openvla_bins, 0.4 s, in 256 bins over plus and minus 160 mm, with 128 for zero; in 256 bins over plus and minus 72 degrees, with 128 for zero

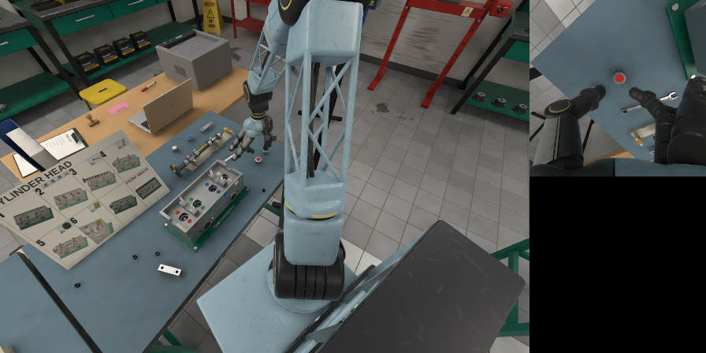R -26 -125 992, -1 61 80, -94 26 -20, 39, tips 0 -33 176, 30 119 162, 0 30 178, -30 116 165. Base. Camera 809, 0 -61 -79

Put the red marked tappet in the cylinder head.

128 138 140 128 128 128 65 128 128 128 128 128 128 128 128 128 128 129 127 128 128 128
